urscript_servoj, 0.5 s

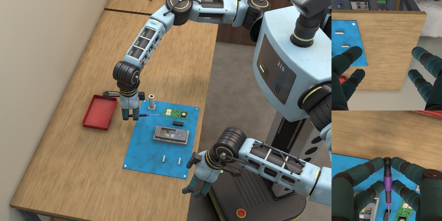R joints 98 23 -112 69 -76 76 -29, 568 -139 60, -1 0 -100, -31 -95 1, 7, tips 18 -10 130, 19 12 131, -19 14 130, -19 -10 128. L joints 125 67 -118 120 96 -68 -68, 475 230 174, 31 -17 -94, 48 88 0, 65, tips 19 41 131, 19 -41 131, -19 -41 131, -19 41 131. Torso joints 658. Base. Camera 707 680 1135, -19 -59 -79, -95 31 0
servoj([1.7135, 0.4039, -1.9496, 1.2055, -1.3242, 1.3294, -0.5118]) # right
rq_move(240) # right
set_thumb([0.018, -0.010, 0.130]) # right
set_index([0.019, 0.012, 0.131]) # right
set_middle([-0.019, 0.014, 0.130]) # right
set_ring([-0.019, -0.010, 0.128]) # right
servoj([2.1797, 1.1749, -2.0562, 2.0940, 1.6704, -1.1953, -1.1839]) # left
rq_move(106) # left
set_thumb([0.019, 0.041, 0.131]) # left
set_index([0.019, -0.041, 0.131]) # left
set_middle([-0.019, -0.041, 0.131]) # left
set_ring([-0.019, 0.041, 0.131]) # left
set_torso([0.658])
set_base([0.000, 0.000, 0.0000])

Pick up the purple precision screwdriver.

servoj([1.7231, 0.4786, -1.8415, 1.0941, -1.0837, 1.4560, -0.2552]) # right
rq_move(255) # right
set_thumb([0.019, 0.005, 0.124]) # right
set_index([0.019, -0.013, 0.117]) # right
set_middle([-0.019, 0.002, 0.125]) # right
set_ring([-0.019, 0.003, 0.122]) # right
rq_move(104) # left
